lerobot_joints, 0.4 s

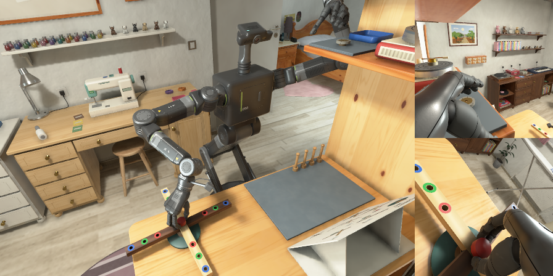R joints 61 88 -75 107 47 -77 98, 384 -565 81, 0 1 -100, 35 -94 -1, 27, tips 15 25 124, 24 67 125, 6 66 124, -10 43 56, -22 42 51. L joints 118 43 -35 100 98 -85 66, 331 113 680, 15 -74 -65, -88 21 -43, 96, tips 15 12 123, 21 -106 124, 4 -106 125, -13 -107 122, -28 -104 102. Torso joints 290. Base. Camera 968 -710 848, -75 37 -55, 48 88 -7
{"right_j1.pos": 61.4, "right_j2.pos": 88.0, "right_j3.pos": -75.0, "right_j4.pos": 106.6, "right_j5.pos": 46.5, "right_j6.pos": -77.0, "right_j7.pos": 98.2, "right_grip.pos": 28, "right_thumb_x.pos": 15.5, "right_thumb_y.pos": 25.0, "right_thumb_z.pos": 124.3, "right_index_x.pos": 23.7, "right_index_y.pos": 66.8, "right_index_z.pos": 125.0, "right_middle_x.pos": 6.4, "right_middle_y.pos": 66.4, "right_middle_z.pos": 124.2, "right_ring_x.pos": -9.9, "right_ring_y.pos": 42.8, "right_ring_z.pos": 55.9, "right_little_x.pos": -22.1, "right_little_y.pos": 42.0, "right_little_z.pos": 50.6, "left_j1.pos": 117.9, "left_j2.pos": 43.3, "left_j3.pos": -35.2, "left_j4.pos": 99.8, "left_j5.pos": 97.9, "left_j6.pos": -84.7, "left_j7.pos": 66.1, "left_grip.pos": 100, "left_thumb_x.pos": 15.1, "left_thumb_y.pos": 12.0, "left_thumb_z.pos": 123.1, "left_index_x.pos": 21.1, "left_index_y.pos": -105.7, "left_index_z.pos": 124.2, "left_middle_x.pos": 4.0, "left_middle_y.pos": -106.2, "left_middle_z.pos": 125.3, "left_ring_x.pos": -12.5, "left_ring_y.pos": -106.9, "left_ring_z.pos": 121.5, "left_little_x.pos": -28.1, "left_little_y.pos": -104.4, "left_little_z.pos": 102.2, "t1.pos": 289.7, "forward.pos": 0.0, "left.pos": 0.0, "turn_left.pos": 0.0}

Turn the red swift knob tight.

{"right_j1.pos": 66.0, "right_j2.pos": 74.0, "right_j3.pos": -73.5, "right_j4.pos": 91.5, "right_j5.pos": 54.9, "right_j6.pos": -106.0, "right_j7.pos": 129.6, "right_grip.pos": 12, "right_thumb_x.pos": 18.0, "right_thumb_y.pos": 38.1, "right_thumb_z.pos": 121.2, "right_index_x.pos": 22.4, "right_index_y.pos": 59.4, "right_index_z.pos": 123.0, "right_middle_x.pos": 6.3, "right_middle_y.pos": 61.8, "right_middle_z.pos": 122.5, "right_ring_x.pos": -10.0, "right_ring_y.pos": 43.0, "right_ring_z.pos": 55.9, "right_little_x.pos": -21.8, "right_little_y.pos": 42.1, "right_little_z.pos": 50.5, "left_j1.pos": 117.8, "left_j2.pos": 43.2, "left_j3.pos": -35.3, "left_j4.pos": 99.9, "left_j5.pos": 97.8, "left_j6.pos": -84.7, "left_j7.pos": 66.2, "left_grip.pos": 100, "left_thumb_x.pos": 15.0, "left_thumb_y.pos": 12.0, "left_thumb_z.pos": 123.1, "left_index_x.pos": 21.1, "left_index_y.pos": -105.7, "left_index_z.pos": 124.2, "left_middle_x.pos": 4.0, "left_middle_y.pos": -106.2, "left_middle_z.pos": 125.3, "left_ring_x.pos": -12.5, "left_ring_y.pos": -106.9, "left_ring_z.pos": 121.5, "left_little_x.pos": -28.1, "left_little_y.pos": -104.4, "left_little_z.pos": 102.2, "t1.pos": 290.2, "forward.pos": -0.2, "left.pos": -0.2, "turn_left.pos": 0.0}
